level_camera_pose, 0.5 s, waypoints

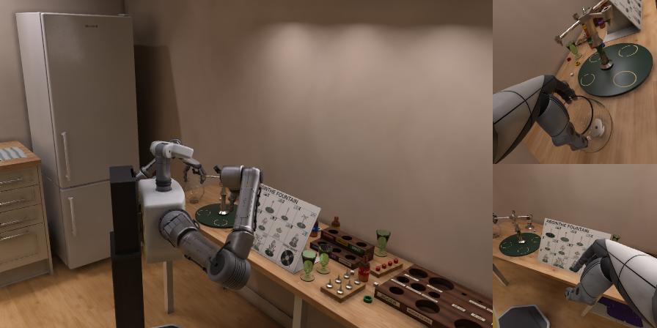R -18 660 1538, -28 90 33, 77 1 64, 22, tips 14 24 134, 16 78 135, 7 47 79, -11 43 71. L -281 844 2334, 0 100 -1, -100 0 8, 79, tips 11 -3 134, 26 -97 135, 6 -98 135, -11 -44 71. Base. Camera 1782, 1 30 95, 100 -3 0
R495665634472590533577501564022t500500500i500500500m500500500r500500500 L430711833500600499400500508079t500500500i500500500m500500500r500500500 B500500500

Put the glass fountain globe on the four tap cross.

Ri500499500 L430711833500600499400500508062t502460495i498520499m500520498r500500495
